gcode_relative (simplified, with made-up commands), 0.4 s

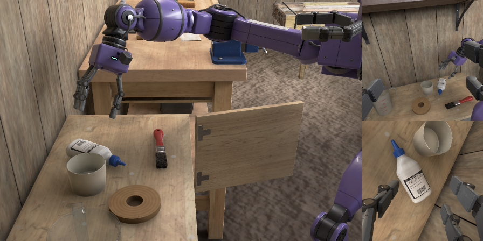R 693 -578 940, 51 14 -85, 81 -41 42, 81. L 557 -103 1238, 54 -84 -7, -83 -55 10, 128. Camera 1225 250 1423, -63 -61 -48, -70 72 0

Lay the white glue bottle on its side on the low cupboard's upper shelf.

T1 G91 G1 X3.8 Y18.7 Z4.1 A-12.0 B6.5 C7.8 S80.7
